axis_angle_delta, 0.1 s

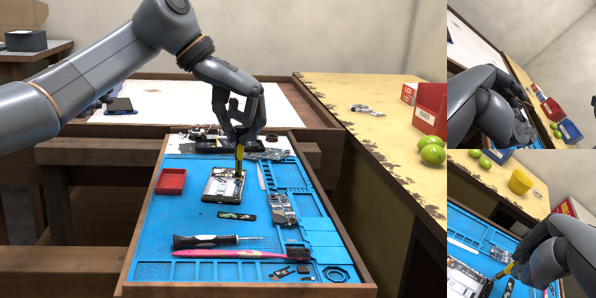R 746 -161 129, 7 -4 -100, 85 -52 8, 4, tips 16 35 123, 24 56 124, 6 54 124, -14 43 56. L 549 24 159, 89 -45 -2, -45 -89 -5, 43, tips 17 -17 124, 26 -76 125, 6 -76 125, -13 -40 67. Camera 451 -746 353, 39 85 -36, 91 -40 3

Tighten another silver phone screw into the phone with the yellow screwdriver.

right position: -0.2 -0.1 0.1; rotation: 0.02 0.01 1.00 28.5; gripper: 0.0; thumb: 0.1 1.0 -0.3; index: 0.0 -0.7 -0.2; middle: 0.0 -0.5 -0.2; ring: 0.0 0.0 0.0
left position: 0.0 -0.1 0.0; thumb: 0.0 0.0 0.0; index: 0.0 0.0 0.0; middle: 0.0 0.0 0.0; ring: 0.0 0.0 0.0
